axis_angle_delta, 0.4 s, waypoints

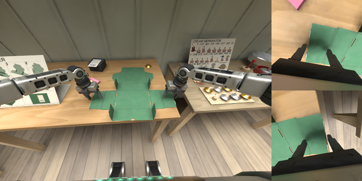R 487 -243 25, 0 12 -99, -1 -99 -12, 70. L 492 258 25, 0 -12 -99, -1 -99 12, 70. Base. Head -2 48. Camera 119 -2 509, 66 -2 -75, -3 -100 0

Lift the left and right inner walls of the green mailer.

right position: 0.0 1.5 -0.1
left position: 0.0 -1.4 -0.1; rotation: 0.74 -0.65 0.17 0.1
head: -0.1 0.0
